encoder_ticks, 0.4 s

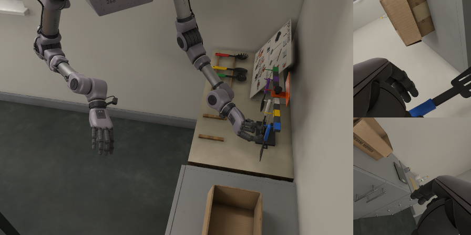R joints -30 15 125 155 42 -162, 368 -283 223, 33 -40 -85, 94 4 35, 96, tips 15 -12 123, 26 105 124, 5 106 125, -16 106 122, -40 102 103. L joints 8 5 59 -152 -14 74, 611 277 196, 69 70 -19, -71 70 3, 31, tips 15 -24 124, 23 -70 125, 5 -69 125, -11 -40 66, -27 -37 59. Torso joints 685. Base. Camera 1154 -419 1148, -60 35 -72, 51 86 -1
1707,2219,3471,3811,2527,206,96,15,-12,123,26,105,124,5,106,125,-16,106,122,-40,102,103,2141,2109,2724,321,1891,2893,31,15,-24,124,23,-70,125,5,-69,125,-11,-40,66,-27,-37,59,685,0,0,2048

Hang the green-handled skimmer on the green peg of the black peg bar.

1708,2220,3471,3811,2527,206,96,15,-12,123,26,105,124,5,106,125,-16,106,122,-40,102,103,2040,2080,2778,489,1750,2892,32,15,-24,124,22,-70,125,5,-70,125,-12,-40,65,-27,-37,59,685,0,0,2048
